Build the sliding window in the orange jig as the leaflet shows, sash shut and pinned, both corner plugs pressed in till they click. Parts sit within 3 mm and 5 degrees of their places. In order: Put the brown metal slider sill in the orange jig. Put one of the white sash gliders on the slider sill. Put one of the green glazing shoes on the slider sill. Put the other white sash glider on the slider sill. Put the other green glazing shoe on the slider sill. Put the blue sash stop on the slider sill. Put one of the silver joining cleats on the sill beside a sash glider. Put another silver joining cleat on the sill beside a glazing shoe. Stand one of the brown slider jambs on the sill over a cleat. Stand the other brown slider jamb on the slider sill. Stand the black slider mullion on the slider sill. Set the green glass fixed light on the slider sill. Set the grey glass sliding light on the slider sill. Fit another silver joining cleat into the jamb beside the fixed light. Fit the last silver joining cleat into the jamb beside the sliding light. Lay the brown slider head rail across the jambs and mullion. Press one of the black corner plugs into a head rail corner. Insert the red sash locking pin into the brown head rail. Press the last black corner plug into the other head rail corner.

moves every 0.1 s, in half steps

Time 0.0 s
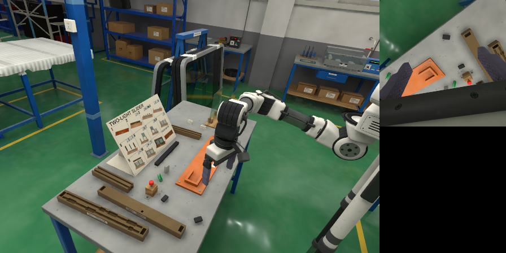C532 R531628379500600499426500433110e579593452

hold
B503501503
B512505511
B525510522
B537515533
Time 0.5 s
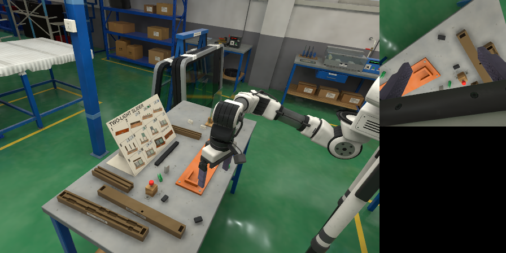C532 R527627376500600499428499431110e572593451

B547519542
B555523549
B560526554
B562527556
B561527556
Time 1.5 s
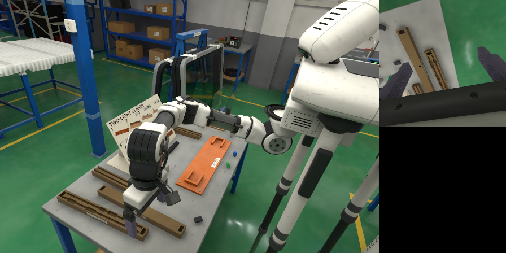C532 R479628336501600500455500411110e499593423

hold
hold
hold
hold
hold
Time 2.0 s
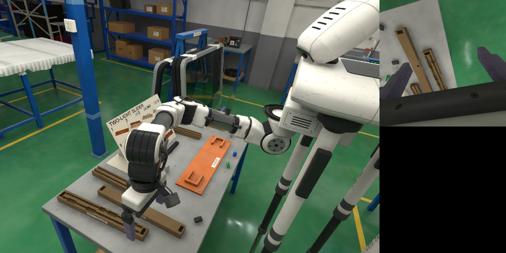C532 R479628335500600499455500411110e497593421

hold
hold
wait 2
R491508507500512500460e504486509
R484516516500526500460e507478520
R472526528500544500460e506484529
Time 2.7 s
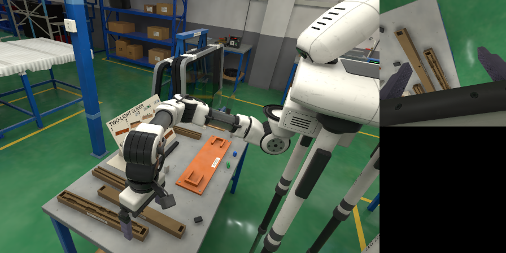C532 R478630337500600500448500415110e497591423

R464532532500556500500e502502529
R459538538500564500470e500510531
R458542540500566500500
R456542539499568502500
R456540539499568502500
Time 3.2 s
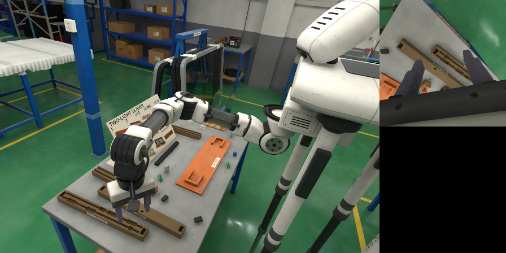C532 R467639346500600499411500455066e498592431

R457540537500568500500
R458540540502568501500
R459540538502568501500
R458540540500566500500
R458542540500566500500
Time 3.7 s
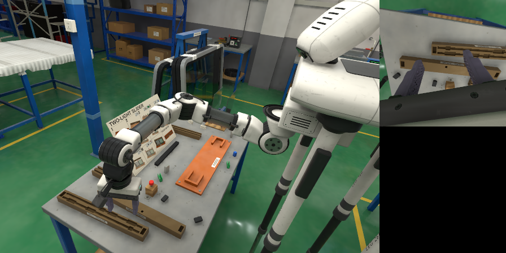C532 R458648355500600500400500508066e498596436

R458542540499568502500
R459540538499568502500
R458540540500568500500
R458540540502566501500
R456542539502566501500
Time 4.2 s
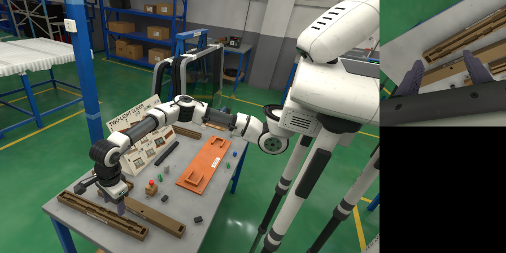C532 R446660366500600500426500568066e498600439

R457540537500568500500
R459540538500568500500
R459540538499568502500
R458542540501566503500
R458542540502566501500
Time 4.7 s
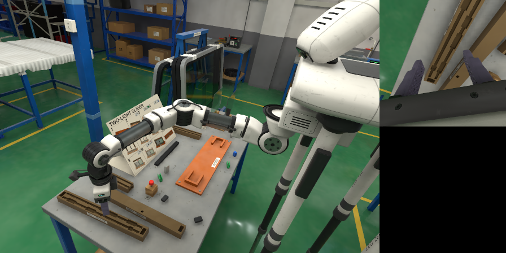C532 R435670376500600500478501598066e498605440

R457544537500566500500
R459550538499566502500
R461554538501564503500
R469556528502548501500
R482556515500528500500
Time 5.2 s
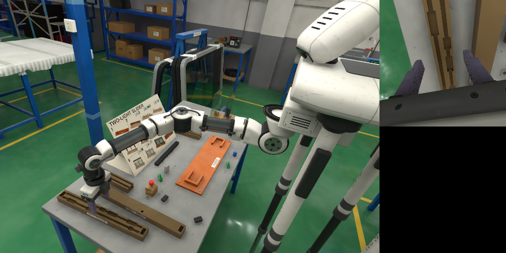C532 R424683385501600500532500595066e497612437

R491542507499512502500
R498524503
R500508500
hold
hold
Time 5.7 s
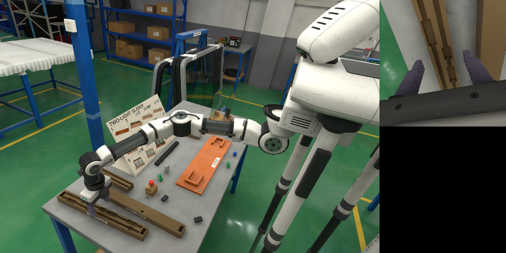C532 R423689386500600499537501593066e497616436

hold
R497512501
R496526500500502500500
R497536498
R498538499
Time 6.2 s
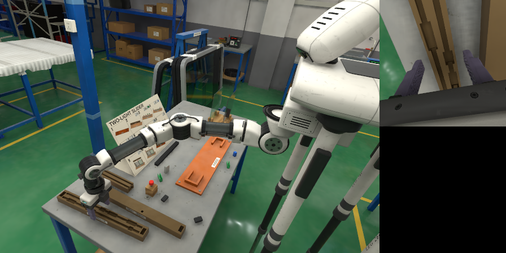C532 R423695385500600499538501593066e497618435

R500536500
R500530500
R499518502
hold
hold
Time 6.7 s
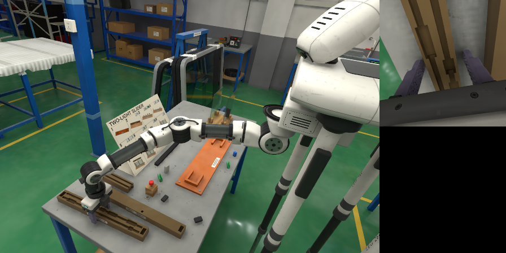C532 R423700386500600499538501593066e497621434

R500500500500500500460
R500500500500500500460
R501500498500500500460
hold
R500500500500500500460
R500500500500500500460
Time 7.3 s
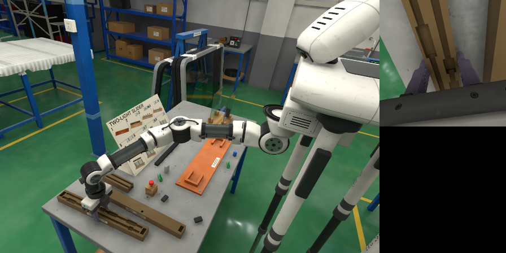C532 R423700385500600499538501593044e497621434

R500500500500500500490
R500500500500500500490
R499500502500500500490
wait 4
R500480500
R503460502500498500500
R519434516500490500500
R540418535498482499500
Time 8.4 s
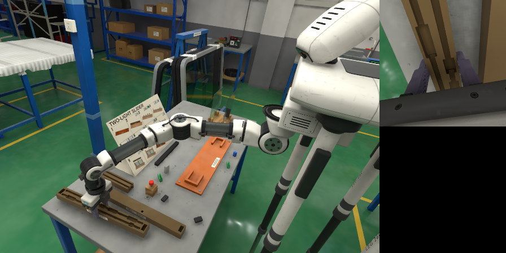C532 R424694387500600499535501594044e497617437

R558416551497474501500
R570426558498470499500
R580444566498468499500
R584456571497468498500e556476605
R588468575497468498500
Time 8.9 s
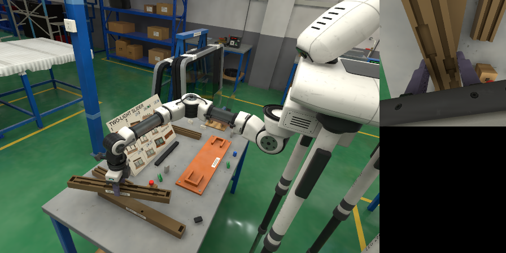C532 R442677402500600498510502599044e508606464

R591478575498468499500
R592488576498468499500
R592494576499466497500
R591496577499468497500
R592498576499468497500
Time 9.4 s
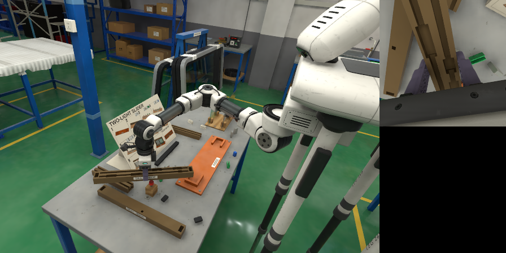C532 R465675421501600497480503598044e527603486

R592498576497468498500
R592498576497468498500
R593496578498468499500e611502556
R593496578499468497500e613502548
R592498576499468497500e617500542
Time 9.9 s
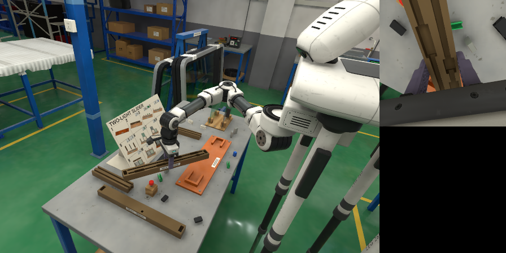C532 R488675441503600496453505588044e554603502

R591498577499470497500e619490531
R593498578499470497500
R593498578499470497500
R592500576499468497500
R592506576499468497500
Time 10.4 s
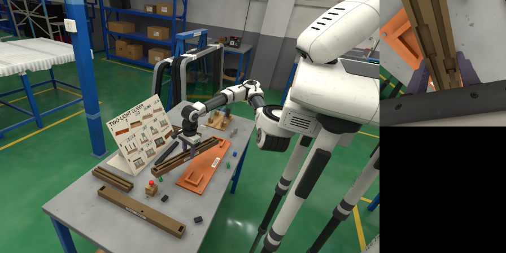C532 R512675460505600496430506571044e586601507

R592512576499468497500
R591516577499470497500
R587526573499470497500
R581538567499472497500
R559548549499480497500e562524481
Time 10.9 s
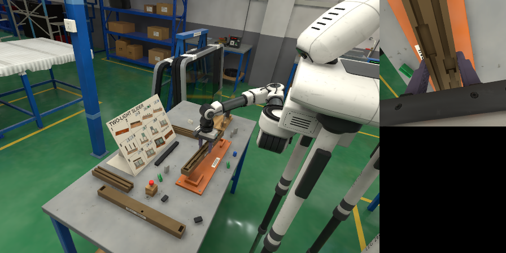C532 R534682479508600497413508549044e615601502

R535548530501488498500e531526491
R513536513
R505522503
hold
hold
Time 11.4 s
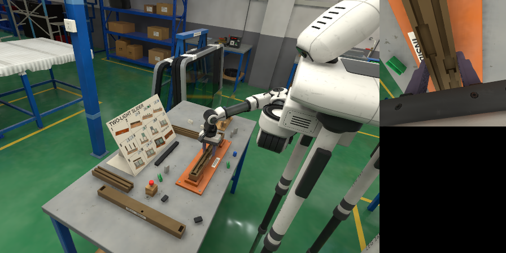C532 R539690483508600498411509544044e619605501

hold
R498502499
R498508499499500502500
R498510499
R500506500
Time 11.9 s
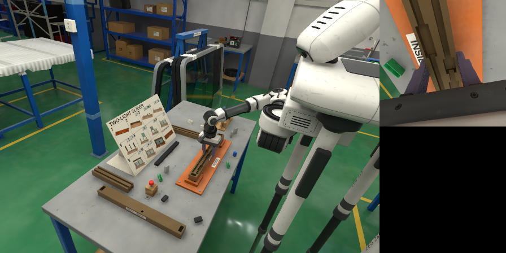C532 R539692483508600497411508544044e619607501

R498502499
R498500496
R499502497497500501500
R500502500
R497502501497500501500
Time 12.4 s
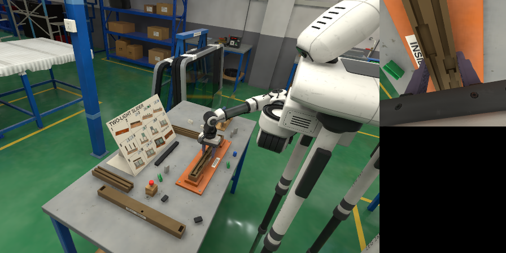C532 R538693482507600496411508544044e619608501

R495502501499500502500
R497504501501500505500
R500506500505500512500
R502506501505500512500
R502504501503500507500
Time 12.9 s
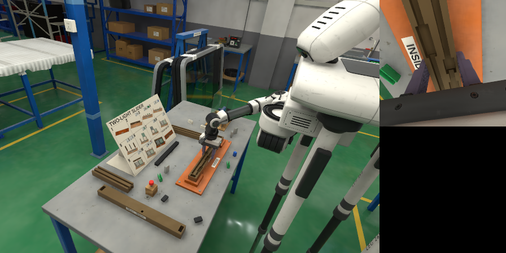C532 R538695483501600498410502545044e622609499

R500502500502500504500
R500498500
R500496500500500500500
hold
hold
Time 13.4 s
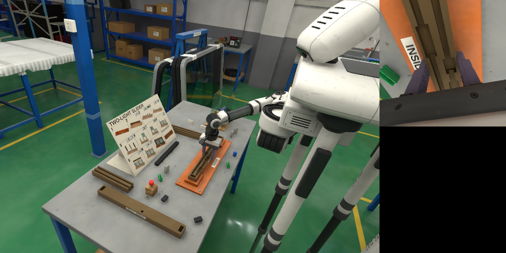C532 R538695483500600499410501545044e623609499

R500506500
R500514500
R500512500
R500504500
hold
hold
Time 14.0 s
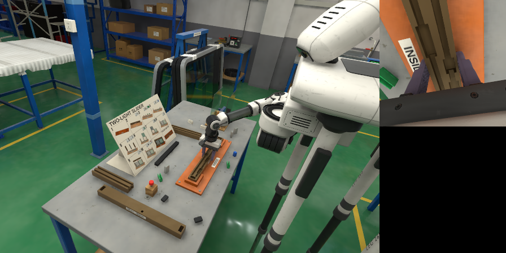C532 R538697483500600499410501545044e622611499

R500502500502500501511
hold
R500502500500500500500
hold
hold
hold
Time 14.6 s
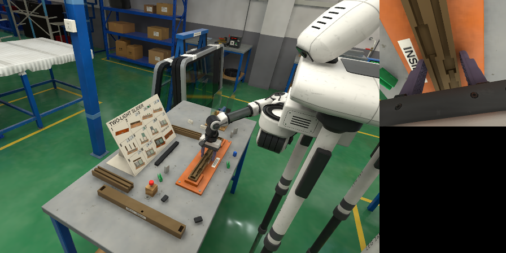C532 R538698483500600499410500545055e623611499

R500490500
R500474500
R500456512500506500481
R499444530503514499500
R499448557504528498500
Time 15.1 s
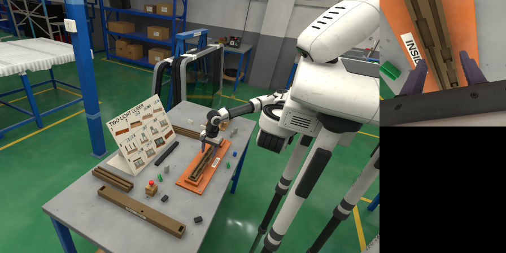C532 R538690485500600500413500549055e624606499

R497466587505544496500
R498482606506554494500e493494503
R498490613507556492500
R498494613507556492500
R498496613507558492500
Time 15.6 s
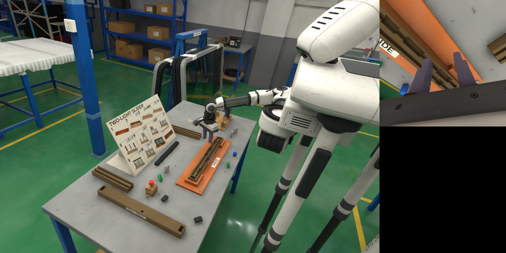C532 R537684511506600503442501581036e621603500

R499498611507558492500
R499496611505558491500
R499496611503558490500
R499496611503556490500
R497498610503556490500
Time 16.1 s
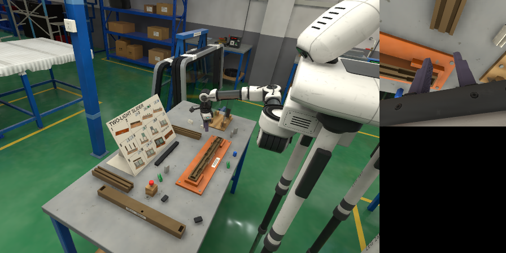C532 R537683539515599500490501599036e609604504

R497498607501556491500
R498502606501556491500
R498510606501556491500
R497522587501546491500
R498536555500530496500
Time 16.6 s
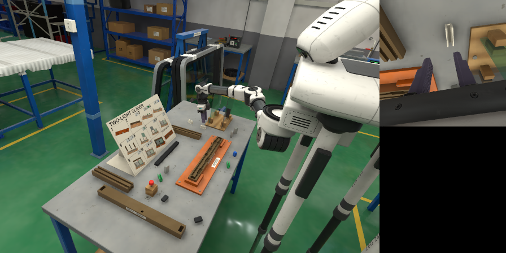C532 R536684564520598491535501594036e586610507

R501538526501514498500
R501528510
R499516502
hold
hold
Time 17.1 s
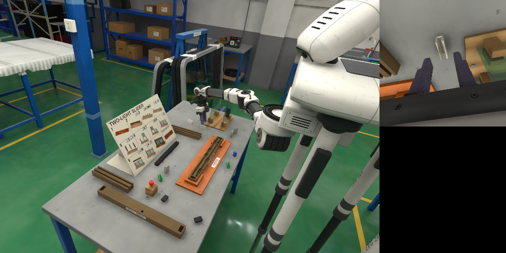C532 R536691569520597489543501590036e581615507

hold
R499514502
R499528502501500498500
R497538501
R498534499
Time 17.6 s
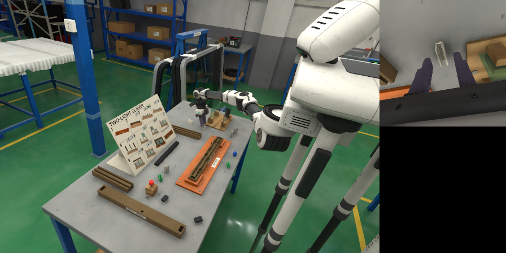C532 R536696569521597490543500590036e579617507

R498522499
hold
hold
R502500501500500500464
hold
R500500500
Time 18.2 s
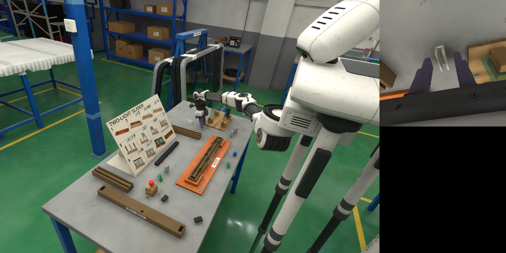C532 R536698569521597490543500590036e578619507

hold
hold
hold
hold
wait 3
R501484498
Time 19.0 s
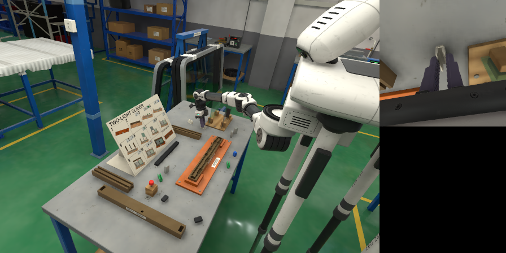C532 R536698569521597490543500590013e578619507

R501466491500504500500
R501454463501518498500
R501456428501534498500
R502464403502546497500
R503474390500554496500
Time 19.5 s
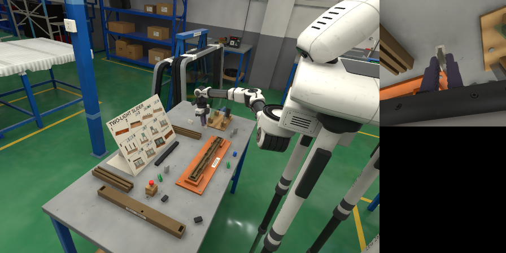C532 R536689557520597487561498580013e591611507

R501482384499556495500
R500486382498556496500e567488489
R500486382498556496500
R500486382498556496500
R499486383496556495500
